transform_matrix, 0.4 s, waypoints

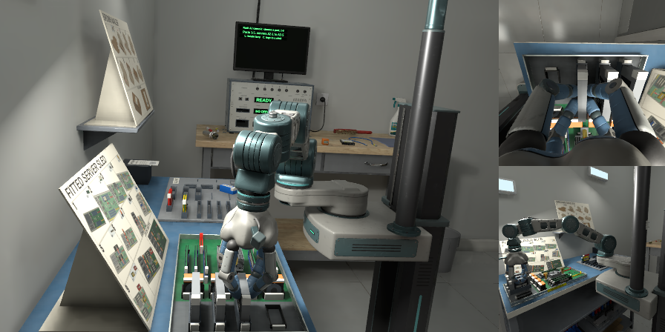R 413 503 74, 3 -1 -100, 71 -70 3, 19, tips 0 -18 156, 20 0 156, 0 19 157, -19 0 156. Base. Camera 513 1277 486, -12 -97 -22, -99 11 7
matrix: 0.700 0.714 0.030 0.413 0.714 -0.700 -0.007 0.503 0.016 0.027 -1.000 0.074; gripper: 0.019; thumb: 0.000 -0.018 0.156; index: 0.020 0.000 0.156; middle: 0.000 0.019 0.157; ring: -0.019 0.000 0.156
base: 0.000 0.000 0.000

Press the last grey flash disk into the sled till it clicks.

matrix: 0.701 0.713 0.027 0.413 0.713 -0.701 -0.015 0.502 0.008 0.029 -1.000 0.074; gripper: 0.017; thumb: 0.000 -0.020 0.156; index: 0.021 0.000 0.156; middle: 0.000 0.020 0.157; ring: -0.020 0.000 0.156
